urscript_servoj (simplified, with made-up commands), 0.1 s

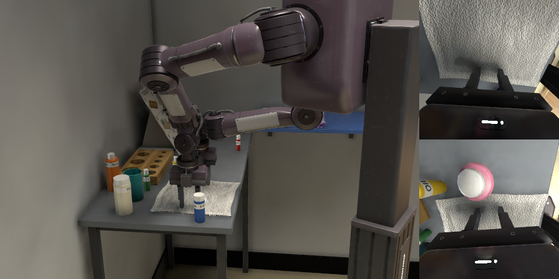R joints 20 -7 -23 61 23 -81 64, 534 -81 21, 4 -8 -100, -88 -47 0, 40. L joints 76 14 -124 76 -51 -5 93, 453 81 22, 0 0 -100, -88 -47 0, 38. Torso joints 867. Base. Camera -411 1115 688, 57 -76 -32, -80 -60 -2
right: servoj([0.3562, -0.1229, -0.4087, 1.0672, 0.3944, -1.4208, 1.1158])
right: rq_move(161)
left: servoj([1.3348, 0.2457, -2.1633, 1.3339, -0.8881, -0.0868, 1.6211])
left: rq_move(166)
set_torso([0.867])
set_base([0.000, 0.000, 0.0000])

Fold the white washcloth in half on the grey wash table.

right: servoj([0.3586, -0.1270, -0.4058, 1.0540, 0.3922, -1.4106, 1.1170])
left: servoj([1.3266, 0.2446, -2.1660, 1.3264, -0.8817, -0.0888, 1.6160])
set_base([0.000, 0.000, 0.0001])
